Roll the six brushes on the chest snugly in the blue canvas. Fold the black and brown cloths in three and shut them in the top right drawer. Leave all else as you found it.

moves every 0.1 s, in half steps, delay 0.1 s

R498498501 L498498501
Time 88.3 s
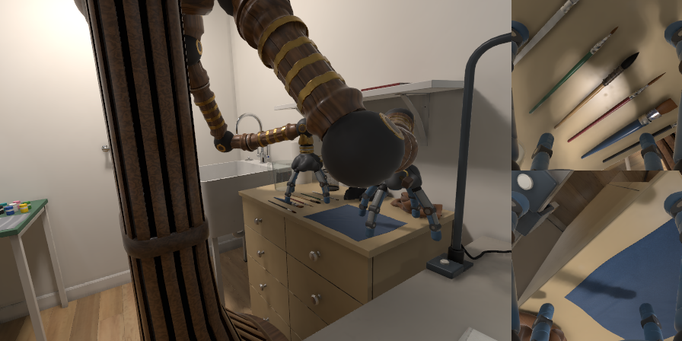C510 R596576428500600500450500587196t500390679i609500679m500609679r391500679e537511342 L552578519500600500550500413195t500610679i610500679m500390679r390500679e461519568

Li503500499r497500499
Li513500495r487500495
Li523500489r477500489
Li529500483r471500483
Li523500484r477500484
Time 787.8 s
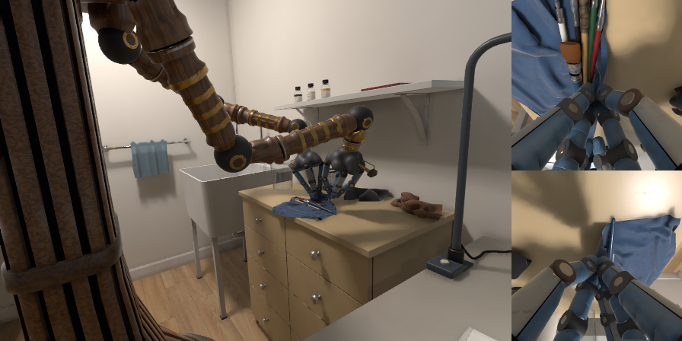C510 R570567480482593532406474522001t500492681i508503683m499512679r491502683e483519431 L556574506517594470528524593002t500510682i512498685m501488684r489501684e451475562

L493498504503500503500i488502495m499512495
L494498505503500503500
Rt500505497i491497496m501495498r511498495 L494498505503500503500
Rt500503497i497498495m500497499r504499495 L494498507504500501500
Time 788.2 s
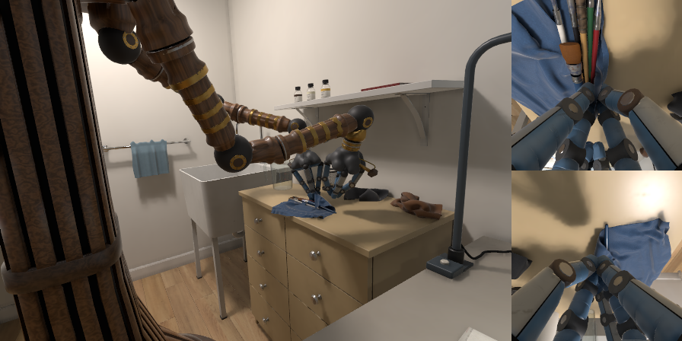C510 R570567480482593532406474522002t500491681i509502683m499513680r490501684e483519431 L555574507515595472527523593002t500510682i512498685m501488684r489501684e452474562

Rt500503497m500498499 L494496507506502502500
Rt500505497i495499494m500496498r507500494 L494496507
Rt500506496i492499494m500493496r510500493 L494498507503500503500
Rm500493496r510500494 L494498507503500503500
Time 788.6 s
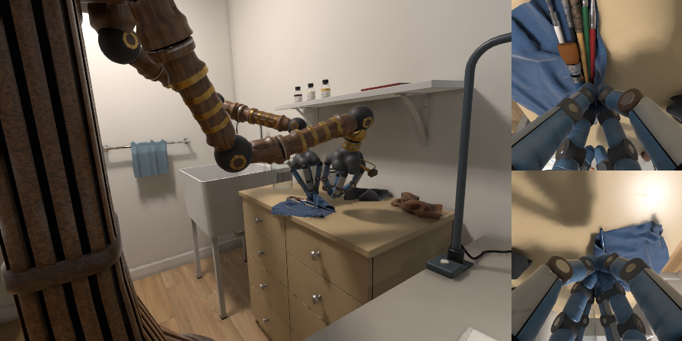C510 R570567480482593532406474522003t500491680i511502681m499513680r489502682e483519431 L554574510514596475528520594002t500510682i512498685m501488684r489501684e452473563

L494498505504500501500
Rr509500495 L494498505504500501500
Rt500504498 L494498505504500501500
L494498505503500503500
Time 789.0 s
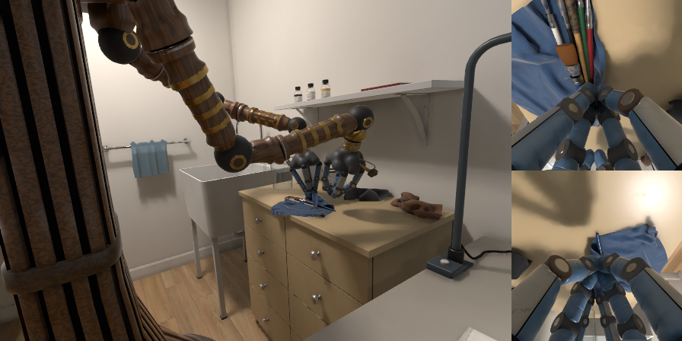C510 R570567480482593532406474522003t500491679i510502681m499513680r489502681e483519431 L553574511513597477528518594002t500510682i512498685m501488684r489501684e452472563

Ri492499496m501494497 L495498503
Ri493499496 L498498501502500501500
Rr508500495
hold
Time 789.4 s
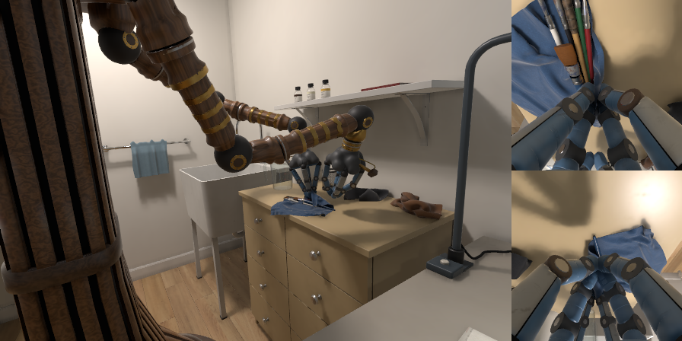C510 R570567480482593532406474522003t500491679i511503681m499513680r489502681e483519431 L553574512512597479527518595002t500510682i512498685m501488684r489501684e452471563

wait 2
Ri493500496
Rt500503498m500495497
hold
Ri493499496
Rt500503498r508500496
hold
Ri494499496m500495497
Rt500503498
hold
Rr507500496
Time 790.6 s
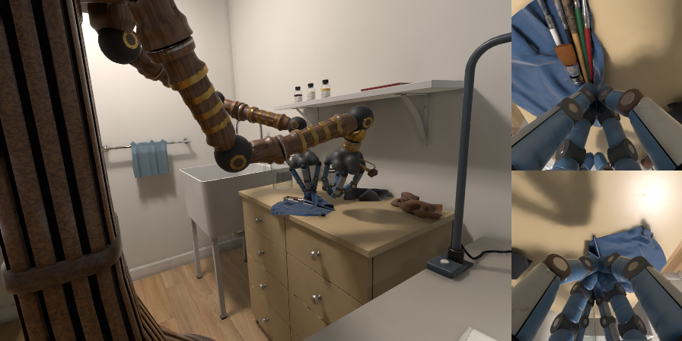C510 R570567480482593532406474522004t500491678i511503680m499514679r489502681e483519431 L553574512512597479527518595002t500510682i512498685m501488684r489501684e452471563

hold
hold
Rr507500496
hold
Rt500502498
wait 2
Ri494499497m500496497
hold
Rt500495501i501499500m500502500r501500499
Rt500499500i500499499m500500501
Rt500499500i499499499m500500501
Rt500499500m500499500r502500499
Rt500499500m500497499
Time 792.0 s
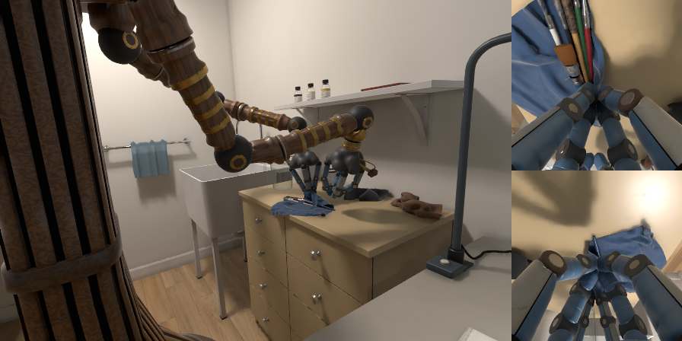C510 R570567480482593532406474522008t500487678i511501680m499515680r488501680e483519431 L553574512512597479527518595002t500510682i512498684m501488684r489501684e452471563

Ri498499500
Rt500495500i502499500r500501499
Rm499497499
Rm499497499
Rt500497500m499497499r499501499
Ri499500499m499500499r500501499
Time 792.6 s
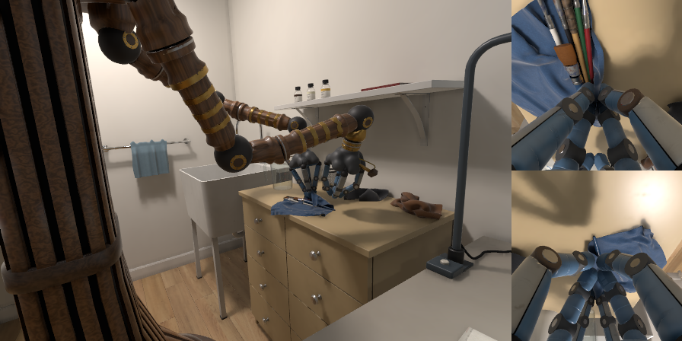C510 R570567480482593532406474522013t500481678i512500679m499514679r487501679e483519431 L553574512512597479527518595002t500510682i512498684m501488684r489501684e452471563

Rt500502498i494500496m499496496r505502496
Rt500506497i490500494m499492494r510502494
Rt500507497i489500493m499489493r512502493
Rt500505498i491501495m499490494
Rt500502499i495501497m499494496r506502496
Rt500498501i500501500m499499499r501502499
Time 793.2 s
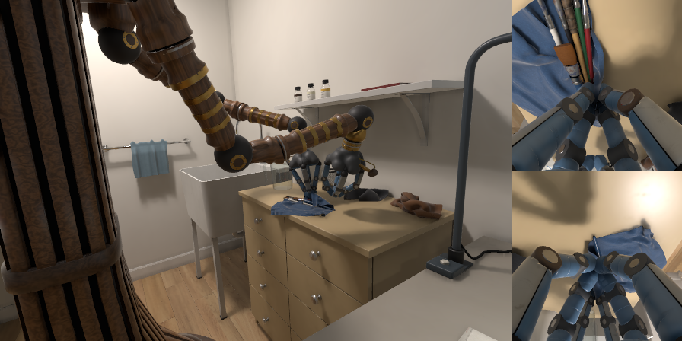C510 R570567480482593532406474522009t500485677i509500677m500513677r490501678e483519431 L553574512512597479527518595002t500510682i512498684m501488684r489501684e452471563

hold
Rr501501500
Rt500502500i495500498m500494497r505501498
Rt500505497i491500495m500490494r510501494
Rr509501494
Rt500501500i498501499m499496498r503501498
Rt500499501i500501500m499499499r500502500
Rt500499501m500499500
hold
Rt500502499i497500498m500495497r504501498
Rt500505497i492500495m499491494r508501495
Ri491500495m499490494r509501495
R499498498t500500502i509501503m499506502r490501503 Lt500491495i485502493m499515493r514499493
R498498493501500498500m500507502r490501503 L501496496t500489494i482502492m499518492r517499492
R496498486501500496500t500499502 L504496495502500501500i482502491m499519491r518499491
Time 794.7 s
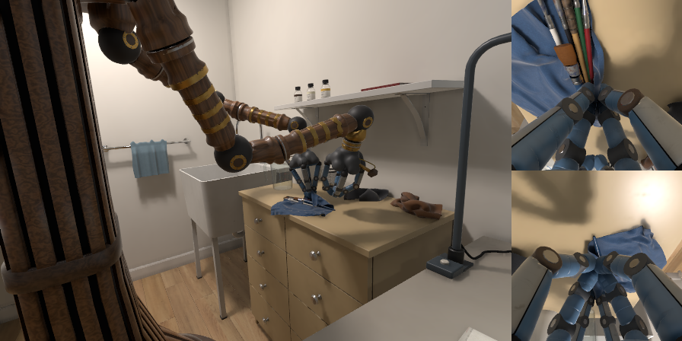C510 R570567480482593532406474522011t500485678i511500677m499515677r487501678e482519431 L553574512512597479527518595002t500510682i512498684m501488684r489501684e453471563

R494498479502502494500i503500501m500502501 L505494491
R495498476500502492500r499500500 L508492488504500501500
R493500473500502492500m500499500r501500499 L510490488504500501500
R494498471500502492500m500498500 L512490489503500503500
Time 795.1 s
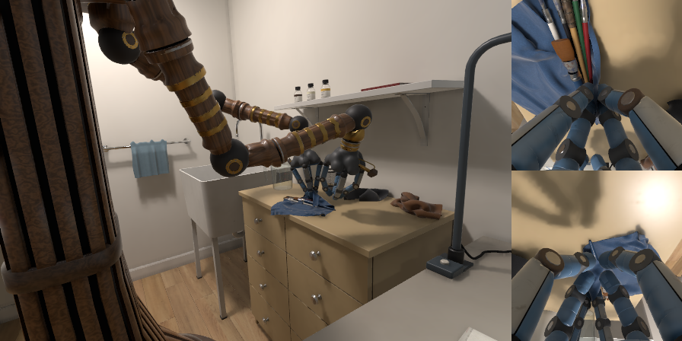C510 R569567475487594533405479523015t500485679i517501679m499519679r481501679e478523426 L554573510511597480527516595001t500509681i512498684m501489684r489501684e455470561

R493498469498502491500r502499500 L512492489503500503500
R492498471499502489500 L512492487506500502500
R493500469501504490500 L510492488e525488485
R493500469500504492500m501499500 L510490486504500501500
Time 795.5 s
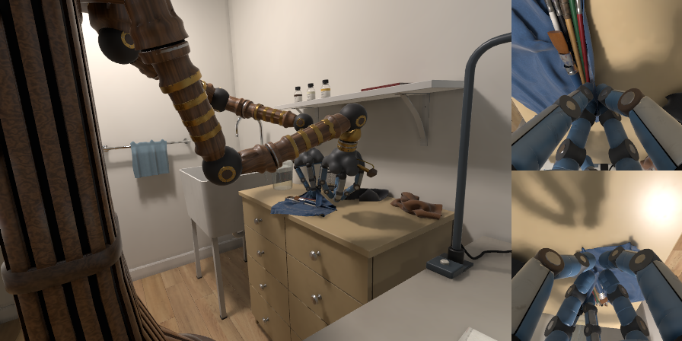C510 R568567468496594532404487525013t500485679i517501679m499517679r483500679e473527419 L557572508509598483527513595001t500509681i512498684m501489684r489501684e460468559

R492498471500502492500 L510490486504500501500
R494498471500502492500i499499500m501498500r501500500 L512490489504500501500
R494500471500502492500m500499500 L509492490503500503500
R495500476500502492500e487510481 L507494492503500503500
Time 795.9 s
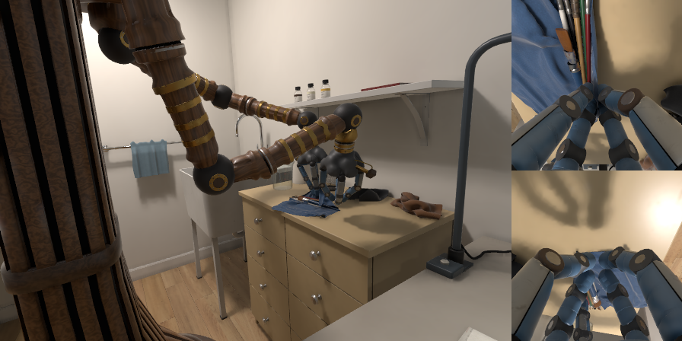C510 R567566463502595532404492527012t500485679i517500679m500516679r483500679e469531412 L560570506508599486527512596001t500509681i512498684m501489684r489501684e464466556

R495500482 L506494493
R495498488499500498500 L504494495502500501500
hold
R496498499
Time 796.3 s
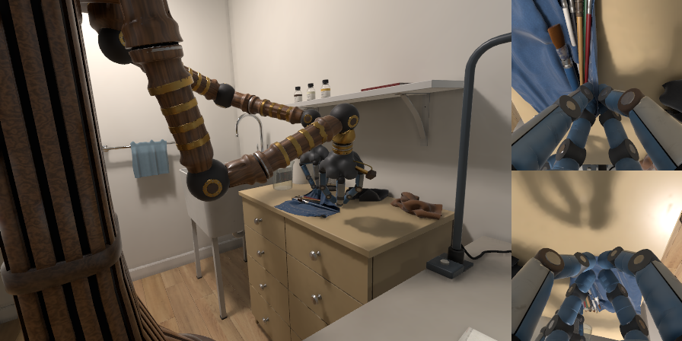C510 R567567459505595532404496528012t500485679i516500679m500516679r484500679e468532409 L561569505507599487527511596001t500509681i512498684m501489684r489501684e466466554

hold
hold
hold
hold
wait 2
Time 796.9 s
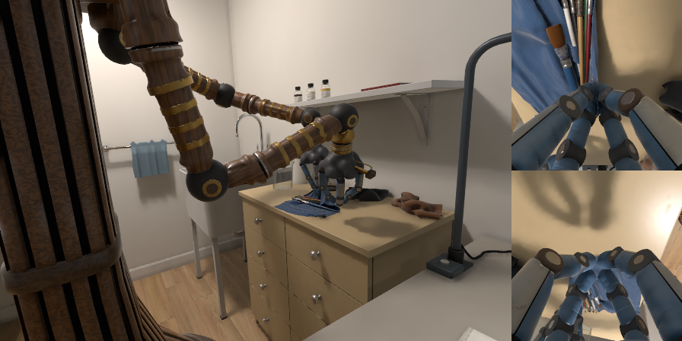C510 R567567459505595532404496528012t500485679i516500679m500516679r484500679e467532409 L561569505507599487527511596001t500509681i512498684m501489684r489501684e466466554

R500500506502500501500t500496500i503500500m500503500r497500500 L498498499499500498500t500488493i479502490m499520490r520499490
R500500513501500502500t500490500i509500500m500509500r491500500 L498498499497500497500t500486493i477502489m499523489r522499489
R503500520500500506500t500486500i514500500m500514500r486500500 L498500501495500496500t500486492i476502488m499523488r523499488
R505500524502498509500t500483500i518500500m500518500r482500500 L496500499491500495500
R508498529504496509500t500487500i515500500m500515500r485500500 L496500501489500495500
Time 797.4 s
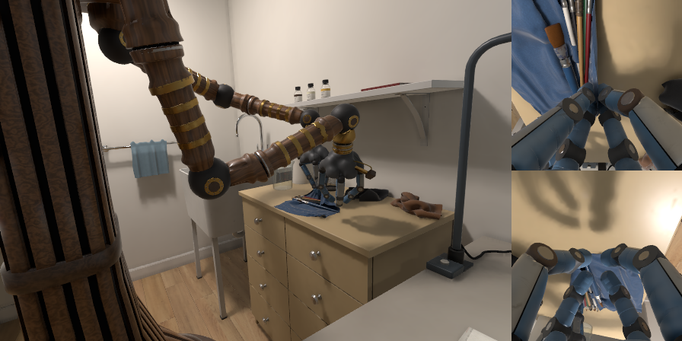C510 R567567463502594533404492527033t500473679i526500679m500526679r475500679e470530414 L561569505509598484527513595001t500509682i511498684m501489684r489501684e463467556

R507498531502496509500 L498498501489500495500m499524488
R507500531502498509500 L498498501490500493500
R507500531502498509500 L496500499490500493500
R509500532504498509500 L496500501489500495500
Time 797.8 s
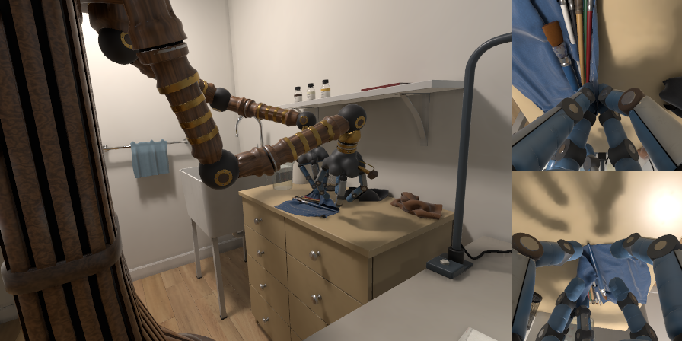C510 R569567471493594534404484524056t500463679i538500679m500538679r462500679e476526422 L561570505514596476528520594001t500510682i511498684m501489684r489501684e458471559

R509500534504498509500 L496498499489500495500
R509500532502498509500 L498500501490500493500
R507498531502496509500e532470539 L498500501490500493500e484512506
R506500529502496509500 L498498501492500493500
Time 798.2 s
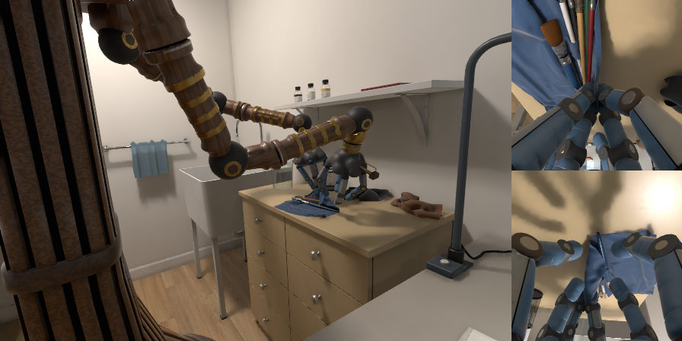C510 R571568478485592536405476522056t500463679i538500679m500538679r462500679e482520429 L561570505518593468529526592001t500510682i511498684m501489684r489501684e453474561

R505500526502498509500 L496498501491500495500
R505498518502500507500 L496500499493500496500
R502496513 L496498499495500496500
R500498506
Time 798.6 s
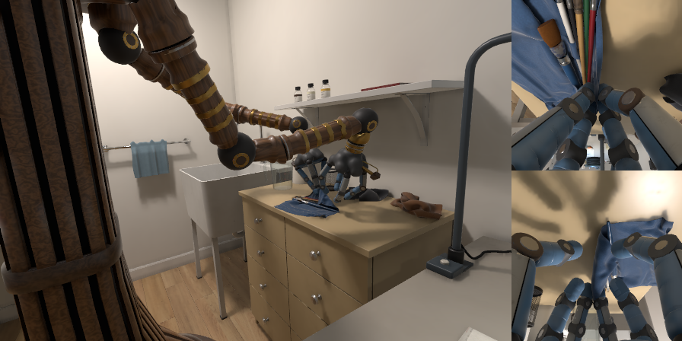C510 R572568483479591537407471521056t500463679i538500679m500538679r462500679e486517433 L561570505521591464530530591001t500510682i511498684m501489684r489501684e450476562

R498500499500500500500 L499498498
hold
hold
R501498498
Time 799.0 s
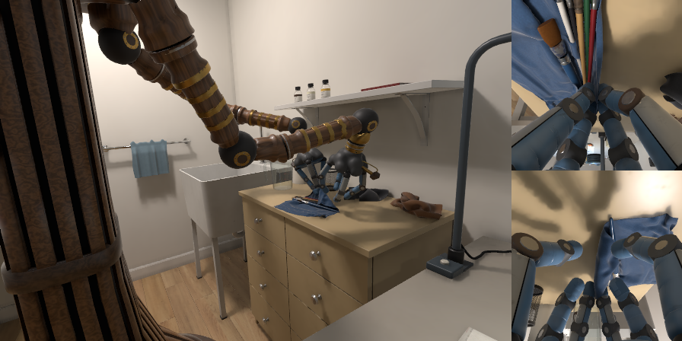C510 R573568484479591536407470521056t500463679i538500679m500538679r462500679e486517433 L560570505521590463530530590001t500510682i511498684m501489684r489501684e450476562

hold
hold
hold
hold
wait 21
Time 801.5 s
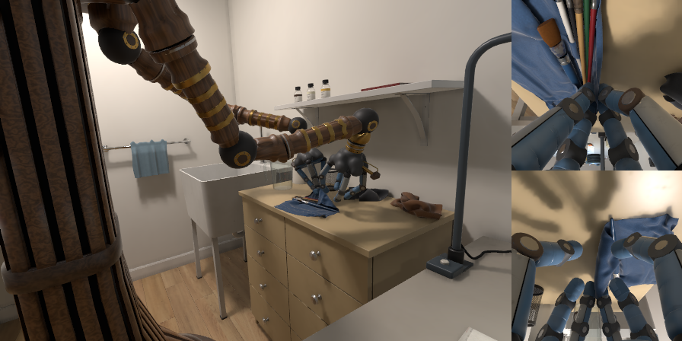C510 R573568484479591537407470521056t500463679i538500679m500538679r462500679e486517433 L560570505521590463530530590001t500510682i511498684m501489684r489501684e450476562

hold
hold
hold
hold
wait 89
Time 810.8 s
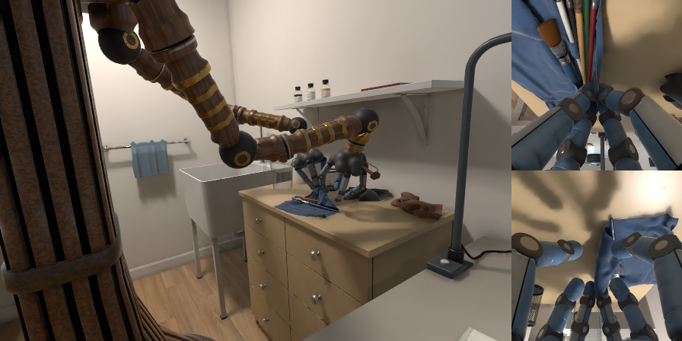C510 R573568484479591537407470521056t500463679i538500679m500538679r462500679e486517433 L560570505521590463530530590001t500510682i511498684m501489684r489501684e450476562

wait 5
R498496491t500504500i495500500m500496500r504500500 L500498494502500501500
R498496485501500498500t500510500i490500500m500491500r510500500 L503496490
R499496477501500496500t500512500i488500500m500489500r512500500 L506496487503500503500
R498494470501502496500t500512500i487500500m500488500r512500500 L506496487505498504500
R500492465502502494500t500512500i487500500m500488500r513500500 L507496483505500504500
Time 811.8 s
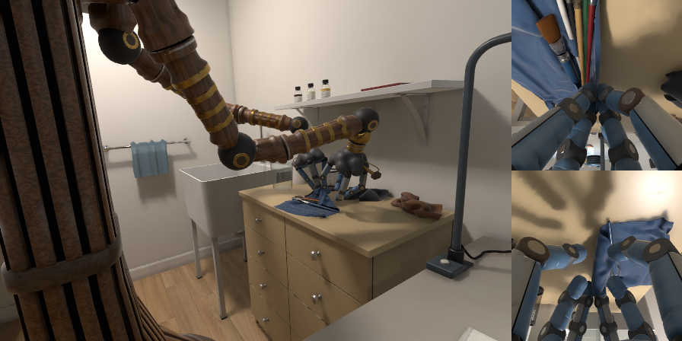C510 R573567480481591537406472521037t500473679i528500679m500529679r472500679e484519431 L562570504520591464529529591001t500510682i511498684m501489684r489501684e453475561

R499494462502502494500t500505500i494500500m500488500r511500500 L508496481507500504500
R499496460502504494500t500505500i493500499m500494500r506500499 L510498480508500502500
R499494460500504492500t500501500i497500499m500498499e488512484 L512498481510500503500
R497496460500502492500t500505498i493500497m500496497r505500497e486512483 L512498481509500505500
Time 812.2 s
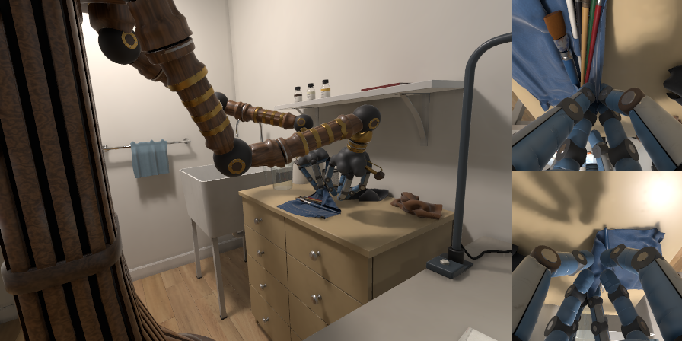C510 R573566471488592538405478523016t500482679i518500679m500518679r483500679e481523426 L564570500517594470528524593001t500510682i511498684m501489684r489501684e459473557

R495496459502502494500t500502500i498500500m500498500r501500500e489512480 L512496481509500505500
R496498457502502494500t500503499i496500499m500496499r503500499e490514478 L511496483509500505500
R496498457500502494500t500504498i494500497m500493497r506500497 L513498483509500505500
R495498459498502491500t500500501i501500501m500500501r500500501 L515500486509500505500
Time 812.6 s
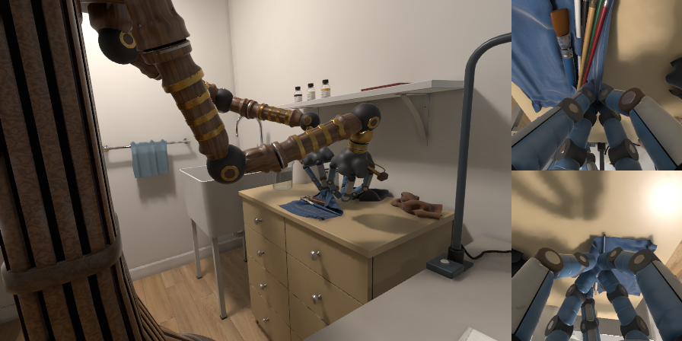C510 R573565463493592539405482525010t500485678i514500678m500515678r485500678e477526420 L567569497514596475528520594001t500510682i511498684m501489684r489501684e466470552

R495498461495502490500t500498501 L516502488509500505500
R495500461495502490500r497500502 L517502491507500504500
R492502462494502492500 L521504492507500504500
R494502465494502492500 L523506494510500503500
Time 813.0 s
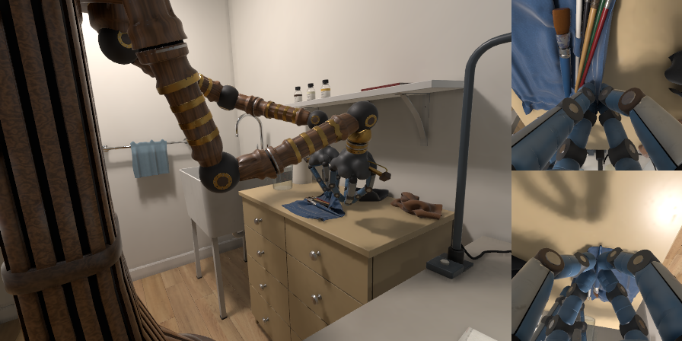C510 R572566454500593536404490527012t500484679i515500679m500515679r485500679e473530412 L571570495510598481527516595001t500510682i511498684m501489684r489501684e473469545

R494500471496502493500 L520508495510500503500
R494500477497502495500 L517508499509500505500
R496500484497500497500 L515508498509500505500
L515510498508500502500
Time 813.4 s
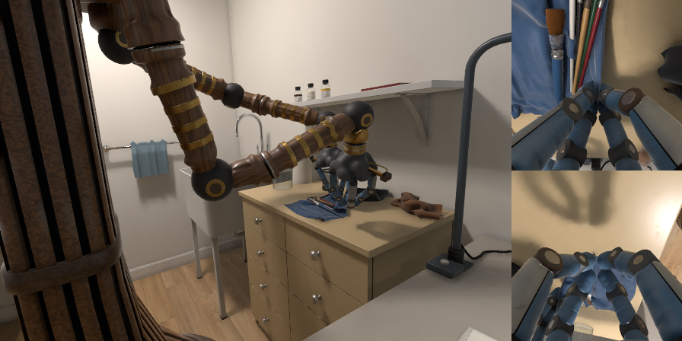C510 R572566448505594533404496528012t500484679i515500679m500516679r484500679e470532407 L576573494506599488527510596001t500510682i511498684m501489684r489501684e479468536

R496498499 L515512500508500502500
L512512501508500502500
L508512500506500502500
R498498499 L506512500504500501500
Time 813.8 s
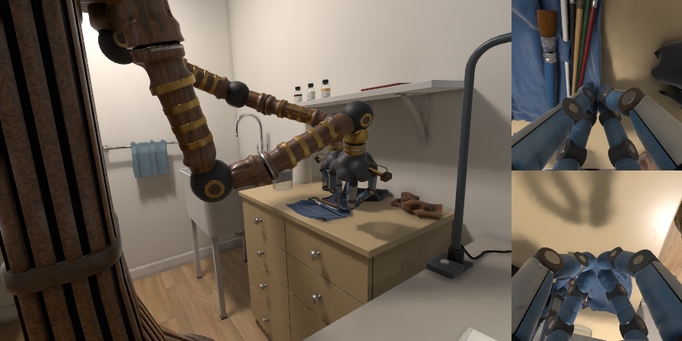C510 R572566448505595532404496528012t500484679i515500679m500516679r484500679e470532407 L579576494504600492527506596001t500510682i511498684m500489684r489501684e483468529

L506510502504498501500
L504506501
L501504502504500499500
L500502500
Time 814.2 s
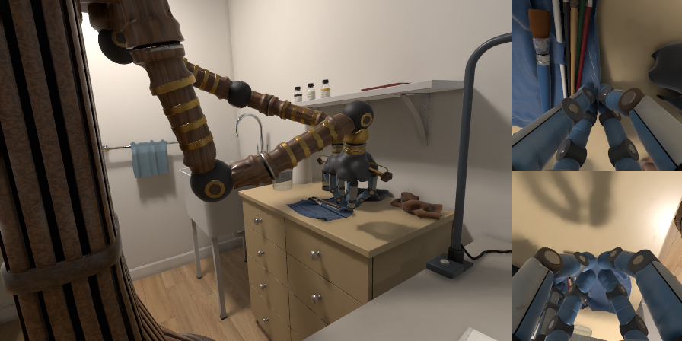C510 R572566448505595532404496528012t500484679i515500679m500516679r484500679e470532407 L581578495503600495526504597001t500510682i511498684m500489684r489501684e485469525

hold
L498498501500500500500
hold
hold
